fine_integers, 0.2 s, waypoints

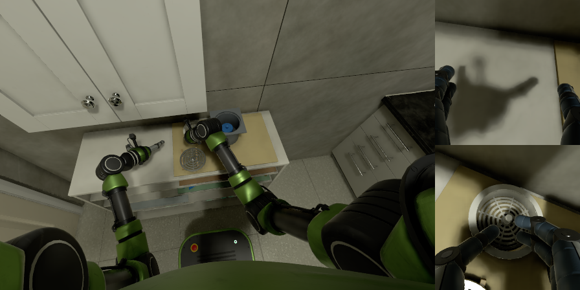R 629 37 862, 68 2 -73, 36 -88 31, 20, tips 0 -19 145, 12 18 146, -12 18 146. L 565 265 880, 74 6 -67, 8 -100 0, 126, tips 0 75 145, 12 -74 147, -12 -74 147. Camera 100 -8 1605, 51 -7 -86, -13 -99 0
62892,3701,86154,26959,6867,10636,1972,0,-1904,14537,1151,1751,14619,-1152,1807,14628,56517,26462,87996,-28383,-1199,-12598,12610,0,7517,14544,1151,-7408,14653,-1152,-7409,14653

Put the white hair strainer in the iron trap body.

65473,3826,85244,27247,6954,10031,1982,0,-1926,14544,1152,1779,14628,-1151,1852,14628,56540,26496,87990,-28382,-1196,-12597,12610,0,7519,14542,1151,-7410,14652,-1151,-7410,14652
